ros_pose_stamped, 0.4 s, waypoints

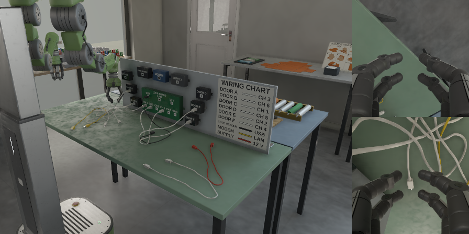R 496 95 75, -2 -2 -100, -80 60 0, 24, tips 18 -20 147, 18 20 147, -18 20 147, -18 -20 146. L 348 504 185, 1 -1 -100, 72 69 0, 24, tips 19 20 147, 18 -20 147, -18 -20 147, -18 21 147. Base. Camera -581 -1344 665, 70 60 -37, 65 -76 0
right_pose: {position: {x: 0.4963, y: 0.0953, z: 0.0754}, orientation: {x: 0.449, y: -0.894, z: 0.006, w: 0.015}}
right_gripper: {position: 0.0238}
right_thumb: {thumb_x: 0.0182, thumb_y: -0.0199, thumb_z: 0.1467}
right_index: {index_x: 0.0184, index_y: 0.0199, index_z: 0.1465}
right_middle: {middle_x: -0.0184, middle_y: 0.0199, middle_z: 0.1466}
right_ring: {ring_x: -0.0184, ring_y: -0.0202, ring_z: 0.1465}
left_pose: {position: {x: 0.3479, y: 0.5037, z: 0.1854}, orientation: {x: 0.391, y: 0.920, z: -0.002, w: 0.003}}
left_gripper: {position: 0.0239}
left_thumb: {thumb_x: 0.0186, thumb_y: 0.0199, thumb_z: 0.1467}
left_index: {index_x: 0.0184, index_y: -0.0199, index_z: 0.1465}
left_middle: {middle_x: -0.0184, middle_y: -0.0201, middle_z: 0.1466}
left_ring: {ring_x: -0.0184, ring_y: 0.0206, ring_z: 0.1466}
base: {forward: 0.0000, left: 0.0000, turn_left: 0.000}

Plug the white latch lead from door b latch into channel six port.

right_pose: {position: {x: 0.4997, y: 0.0978, z: 0.0180}, orientation: {x: 0.435, y: -0.898, z: 0.030, w: 0.063}}
right_thumb: {thumb_x: 0.0182, thumb_y: -0.0207, thumb_z: 0.1469}
right_index: {index_x: 0.0184, index_y: 0.0206, index_z: 0.1465}
right_middle: {middle_x: -0.0184, middle_y: 0.0202, middle_z: 0.1466}
right_ring: {ring_x: -0.0184, ring_y: -0.0205, ring_z: 0.1464}
left_pose: {position: {x: 0.3480, y: 0.5040, z: 0.1852}, orientation: {x: 0.391, y: 0.920, z: -0.002, w: 0.003}}
left_gripper: {position: 0.0240}
left_thumb: {thumb_x: 0.0186, thumb_y: 0.0205, thumb_z: 0.1470}
left_index: {index_x: 0.0184, index_y: -0.0202, index_z: 0.1462}
left_middle: {middle_x: -0.0184, middle_y: -0.0206, middle_z: 0.1471}
left_ring: {ring_x: -0.0184, ring_y: 0.0210, ring_z: 0.1470}
base: {forward: 0.0000, left: -0.0001, turn_left: 0.000}
